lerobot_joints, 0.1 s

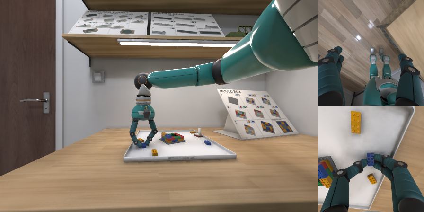R joints 92 86 -67 108 94 -83 -19, 491 -318 20, 0 1 -100, 44 90 1, 12, tips 0 -16 145, 12 13 146, -12 13 146. L joints 138 69 -84 103 -63 95 -26, 470 156 219, 0 0 -100, 0 -100 0, 126, tips 0 75 145, 12 -74 147, -12 -74 147. Torso joints 384. Base. Head -46 0. Camera 158 -65 161, 70 -72 0, -72 -70 0
{"right_j1.pos": 92.4, "right_j2.pos": 85.5, "right_j3.pos": -66.7, "right_j4.pos": 107.7, "right_j5.pos": 94.0, "right_j6.pos": -82.8, "right_j7.pos": -19.0, "right_grip.pos": 9, "right_thumb_x.pos": 0.0, "right_thumb_y.pos": -15.8, "right_thumb_z.pos": 144.8, "right_index_x.pos": 11.5, "right_index_y.pos": 13.5, "right_index_z.pos": 146.4, "right_middle_x.pos": -11.5, "right_middle_y.pos": 13.1, "right_middle_z.pos": 146.4, "left_j1.pos": 137.8, "left_j2.pos": 69.4, "left_j3.pos": -84.5, "left_j4.pos": 103.4, "left_j5.pos": -63.3, "left_j6.pos": 95.1, "left_j7.pos": -25.8, "left_grip.pos": 100, "left_thumb_x.pos": 0.0, "left_thumb_y.pos": 75.1, "left_thumb_z.pos": 145.4, "left_index_x.pos": 11.5, "left_index_y.pos": -74.1, "left_index_z.pos": 146.5, "left_middle_x.pos": -11.5, "left_middle_y.pos": -74.1, "left_middle_z.pos": 146.5, "t1.pos": 384.1, "forward.pos": 0.0, "left.pos": 0.0, "turn_left.pos": 0.0, "pan.pos": -45.8, "tilt.pos": -0.1}

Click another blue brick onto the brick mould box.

{"right_j1.pos": 92.4, "right_j2.pos": 85.5, "right_j3.pos": -66.7, "right_j4.pos": 107.7, "right_j5.pos": 94.0, "right_j6.pos": -82.7, "right_j7.pos": -19.0, "right_grip.pos": 0, "right_thumb_x.pos": 0.0, "right_thumb_y.pos": -10.3, "right_thumb_z.pos": 143.1, "right_index_x.pos": 11.5, "right_index_y.pos": 9.3, "right_index_z.pos": 145.4, "right_middle_x.pos": -11.5, "right_middle_y.pos": 8.9, "right_middle_z.pos": 145.4, "left_j1.pos": 137.8, "left_j2.pos": 69.4, "left_j3.pos": -84.5, "left_j4.pos": 103.3, "left_j5.pos": -63.3, "left_j6.pos": 95.1, "left_j7.pos": -25.9, "left_grip.pos": 100, "left_thumb_x.pos": 0.0, "left_thumb_y.pos": 75.1, "left_thumb_z.pos": 145.4, "left_index_x.pos": 11.5, "left_index_y.pos": -74.1, "left_index_z.pos": 146.5, "left_middle_x.pos": -11.5, "left_middle_y.pos": -74.1, "left_middle_z.pos": 146.5, "t1.pos": 384.1, "forward.pos": 0.1, "left.pos": -0.1, "turn_left.pos": 0.0, "pan.pos": -45.7, "tilt.pos": -0.1}
